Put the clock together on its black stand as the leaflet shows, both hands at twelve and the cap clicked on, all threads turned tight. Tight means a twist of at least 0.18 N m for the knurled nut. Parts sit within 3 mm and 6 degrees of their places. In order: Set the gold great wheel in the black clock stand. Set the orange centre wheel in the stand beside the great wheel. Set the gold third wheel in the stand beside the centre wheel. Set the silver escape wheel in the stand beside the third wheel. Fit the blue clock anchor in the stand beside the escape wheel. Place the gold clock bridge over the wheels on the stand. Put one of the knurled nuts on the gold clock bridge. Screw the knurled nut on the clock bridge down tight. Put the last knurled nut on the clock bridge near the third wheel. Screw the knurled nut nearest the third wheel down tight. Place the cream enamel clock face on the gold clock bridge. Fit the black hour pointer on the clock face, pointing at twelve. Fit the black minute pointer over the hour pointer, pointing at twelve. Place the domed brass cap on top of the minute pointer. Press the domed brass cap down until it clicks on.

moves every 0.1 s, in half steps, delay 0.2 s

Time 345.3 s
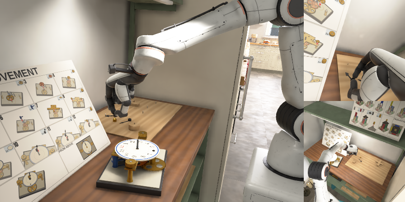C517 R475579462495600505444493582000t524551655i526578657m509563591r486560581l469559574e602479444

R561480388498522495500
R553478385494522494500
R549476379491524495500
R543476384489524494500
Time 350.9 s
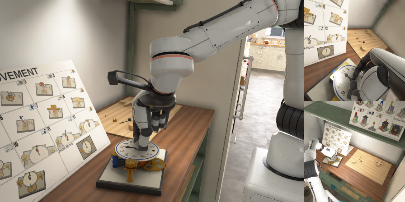C517 R497580408494600495485504599002t524548655i526581657m509563591r486560581l469559574e602481429

Rt500498500i499505500m500500509r500499505l500499505
Rm500500508r500500503l500499505
Rt500501500m500500503r500500503
Rm500500503l501500502
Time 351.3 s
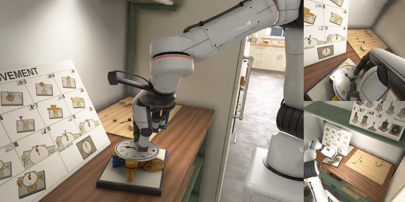C517 R497580408494600495485504599010t524544655i525589657m509562600r486558587l469558579e602481429

Rm500500503r500500503l501500502
Rr500500503l501500502
Rr500500503
Rl500499501
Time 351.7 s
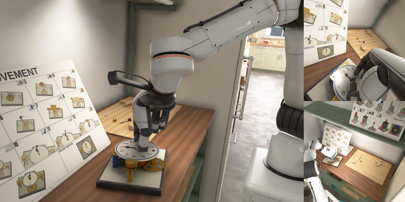C517 R497580408494600495485504599009t524545655i525589657m509562605r486558590l469557582e602481429

Rr500499502l500499501
R504494501
R504480501l501499501
R502462513500498500500t500499500i500501500
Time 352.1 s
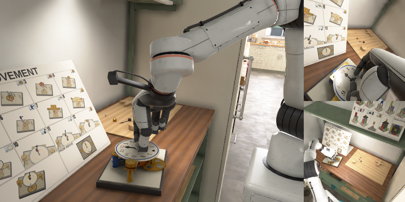C517 R497580408494600495485504599009t524545655i525589657m509562605r486557593l469556584e602481429

R501444532503492499500
R495454564503482499500
R488486600504472501500
R485518620506466502500
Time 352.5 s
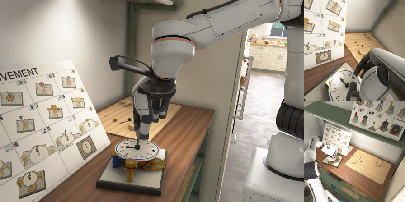C517 R496571412494600496480503598011t524544655i525590657m509562605r486557594l470555585e604480432

R485526626506464502500
R487524627506464502500
R486524629508464503500
R486526629508464503500
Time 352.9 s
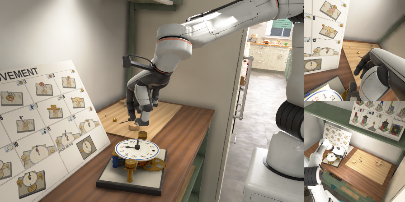C517 R492574437496600497456501590011t524544655i525590657m509562606r486557594l470555585e613477440

R486526629508464503500
R486526629507466505500
R486526629507466505500
R488526623507466505500
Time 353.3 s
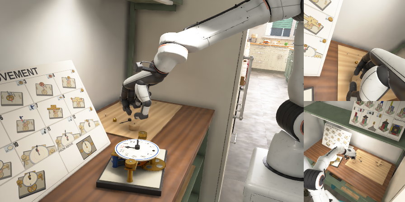C517 R489579464497600500433498574011t524544655i525590657m509562606r486557594l470555585e618476445

R489522609507470505500
R494522583505478504500
R499522551503488503500
R503518527
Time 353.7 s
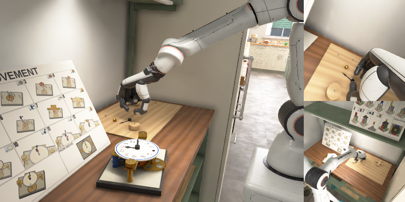C517 R486585489496600502417495556011t524544655i525590657m509562606r486557594l470555585e615476450

hold
hold
R503500503
hold
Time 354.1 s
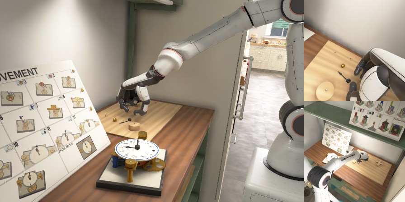C517 R485587493495600503415494553011t524544655i525590657m509562606r486557594l470555585e612477452

R501504503
R499510502
R499522502500498500500
R497532503
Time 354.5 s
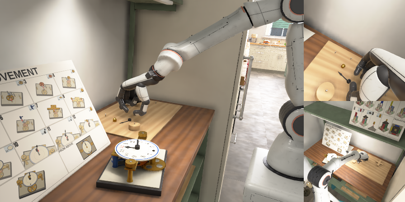C517 R485588493495600503415494553011t524544655i525590657m509562606r486557594l470555585e612477452

R499532504
R501526503
R504516501
hold
